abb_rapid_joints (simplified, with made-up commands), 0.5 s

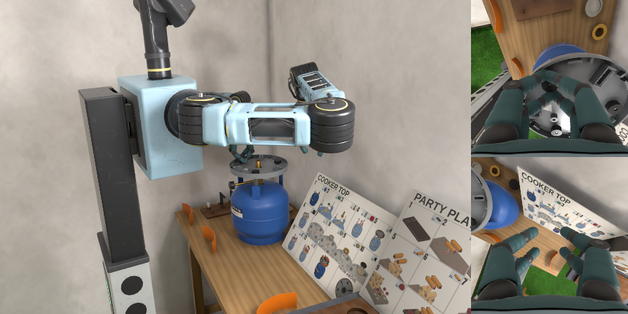R joints 87 47 -76 117 -98 90 -45, 460 -118 1120, 25 12 -96, 42 -91 0, 32, tips 19 -24 131, 19 24 131, -19 24 131, -19 -24 131. L joints 55 67 -64 122 76 -92 -141, 396 258 993, -1 1 -100, 98 -22 -1, 0, tips 19 -1 127, 19 -8 132, -19 1 127, -19 8 132. Torso joints 789. Base. Camera -208 -1041 1466, 39 87 -31, 90 -42 -5
T_ROB_R: MoveAbsJ [86.9,46.6,-76.4,117.4,-98.2,89.6,-44.7], v10, fine, tool0;
T_ROB_R: g_MoveTo 31.5;
T_ROB_R: Set_thumb [18.6,-24.0,131.3];
T_ROB_R: Set_index [18.6,23.7,131.4];
T_ROB_R: Set_middle [-18.6,24.4,131.4];
T_ROB_R: Set_ring [-18.6,-24.2,130.9];
T_ROB_L: MoveAbsJ [55.1,66.9,-63.7,121.7,75.8,-92.0,-141.0], v10, fine, tool0;
T_ROB_L: g_MoveTo 0.0;
T_ROB_L: Set_thumb [19.2,-0.7,126.5];
T_ROB_L: Set_index [18.6,-7.8,131.7];
T_ROB_L: Set_middle [-18.6,0.6,126.6];
T_ROB_L: Set_ring [-18.6,7.7,131.9];
Set_torso [789.0];
Set_base [0.0,0.0,0.0];

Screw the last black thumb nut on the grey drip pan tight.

T_ROB_R: MoveAbsJ [86.8,46.5,-76.4,117.2,-98.2,89.6,-44.8], v10, fine, tool0;
T_ROB_R: g_MoveTo 31.2;
T_ROB_R: Set_thumb [19.1,-23.4,131.5];
T_ROB_R: Set_index [18.6,23.5,131.4];
T_ROB_R: Set_middle [-18.6,24.3,131.5];
T_ROB_R: Set_ring [-18.6,-24.4,130.6];
T_ROB_L: MoveAbsJ [55.4,66.9,-64.1,121.7,75.7,-91.6,-150.0], v10, fine, tool0;
T_ROB_L: Set_thumb [18.2,-21.7,111.5];
T_ROB_L: Set_index [18.6,35.2,93.7];
T_ROB_L: Set_middle [-18.6,33.6,97.6];
T_ROB_L: Set_ring [-18.6,-35.3,92.9];
Set_base [0.0,0.1,0.0];
